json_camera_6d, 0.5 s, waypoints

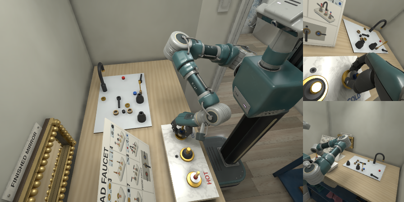R 137 148 724, 0 68 73, -84 -40 37, 22, tips 23 31 123, 23 65 124, 7 70 125, -10 43 56, -22 42 51. Base. Camera 717, -2 -67 -74
{"arm": {"position": [0.137, 0.148, 0.724], "rotation": [-0.540, 0.616, -0.573, -0.841, -0.398, 0.366], "gripper": 0.022, "thumb": [0.023, 0.031, 0.123], "index": [0.023, 0.065, 0.124], "middle": [0.007, 0.070, 0.125], "ring": [-0.010, 0.043, 0.056], "little": [-0.022, 0.042, 0.051]}, "base": [0.000, 0.000, 0.000]}

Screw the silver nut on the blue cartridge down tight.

{"arm": {"position": [0.140, 0.144, 0.726], "rotation": [-0.732, 0.504, -0.458, -0.681, -0.542, 0.492], "gripper": 0.009, "thumb": [0.014, 0.044, 0.119], "index": [0.023, 0.061, 0.123], "middle": [0.006, 0.059, 0.121], "ring": [-0.010, 0.042, 0.056], "little": [-0.021, 0.041, 0.051]}, "base": [0.000, 0.000, 0.000]}
